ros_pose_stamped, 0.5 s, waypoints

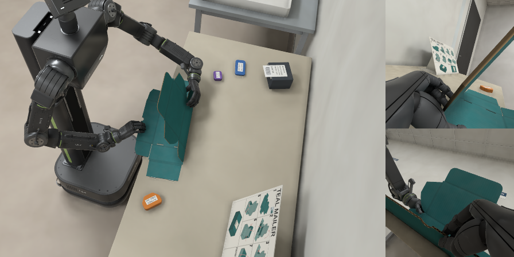R 333 -28 814, 68 61 -41, 32 25 91, 0, tips 15 34 104, 18 44 106, 3 44 104, -10 43 101, -22 41 91. L 482 139 870, -32 -84 -43, -82 48 -32, 40, tips 13 -11 105, 18 -67 105, 3 -60 104, -11 -68 102, -23 -70 92. Base. Camera 794 -928 2373, -13 52 -84, 95 32 6
right_pose: {position: {x: 0.3325, y: -0.0278, z: 0.8140}, orientation: {x: 0.353, y: 0.761, z: 0.501, w: 0.214}}
right_gripper: {position: 0.0000}
right_thumb: {thumb_x: 0.0147, thumb_y: 0.0339, thumb_z: 0.1040}
right_index: {index_x: 0.0182, index_y: 0.0440, index_z: 0.1058}
right_middle: {middle_x: 0.0028, middle_y: 0.0439, middle_z: 0.1037}
right_ring: {ring_x: -0.0101, ring_y: 0.0427, ring_z: 0.1013}
right_little: {little_x: -0.0224, little_y: 0.0411, little_z: 0.0906}
left_pose: {position: {x: 0.4820, y: 0.1389, z: 0.8702}, orientation: {x: 0.345, y: -0.774, z: 0.376, w: 0.376}}
left_gripper: {position: 0.0397}
left_thumb: {thumb_x: 0.0126, thumb_y: -0.0111, thumb_z: 0.1045}
left_index: {index_x: 0.0180, index_y: -0.0672, index_z: 0.1055}
left_middle: {middle_x: 0.0034, middle_y: -0.0595, middle_z: 0.1040}
left_ring: {ring_x: -0.0108, ring_y: -0.0681, ring_z: 0.1022}
left_little: {little_x: -0.0232, little_y: -0.0701, little_z: 0.0919}
base: {forward: 0.0000, left: 0.0000, turn_left: 0.000}

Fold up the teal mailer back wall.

right_pose: {position: {x: 0.3331, y: -0.0268, z: 0.8118}, orientation: {x: 0.355, y: 0.762, z: 0.498, w: 0.213}}
right_thumb: {thumb_x: 0.0189, thumb_y: 0.0698, thumb_z: 0.0813}
right_index: {index_x: 0.0152, index_y: 0.0210, index_z: 0.0929}
right_middle: {middle_x: 0.0043, middle_y: 0.0338, middle_z: 0.0976}
right_ring: {ring_x: -0.0100, ring_y: 0.0394, ring_z: 0.0998}
right_little: {little_x: -0.0225, little_y: 0.0411, little_z: 0.0906}
left_pose: {position: {x: 0.5305, y: 0.1411, z: 0.8845}, orientation: {x: 0.475, y: -0.653, z: 0.338, w: 0.483}}
left_gripper: {position: 0.0461}
left_thumb: {thumb_x: 0.0125, thumb_y: -0.0091, thumb_z: 0.1045}
left_index: {index_x: 0.0180, index_y: -0.0693, index_z: 0.1055}
left_middle: {middle_x: 0.0038, middle_y: -0.0691, middle_z: 0.1053}
left_ring: {ring_x: -0.0108, ring_y: -0.0695, ring_z: 0.1022}
left_little: {little_x: -0.0232, little_y: -0.0711, little_z: 0.0919}
base: {forward: 0.0001, left: -0.0001, turn_left: 0.000}
